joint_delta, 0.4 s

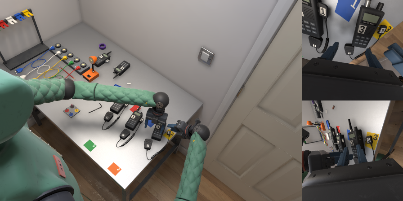R joints 29 18 -39 82 -102 77 5, 755 28 93, -16 76 -64, 34 -56 -75, 25. L joints 34 29 -53 96 -122 97 -99, 678 88 81, -22 -14 -97, 51 -86 1, 83. Torso joints 889. Base. Camera 163 -359 1256, 43 42 -80, 77 -63 9

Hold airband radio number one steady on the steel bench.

R467482487592443458617503 L465604489622435475488500 B500500500
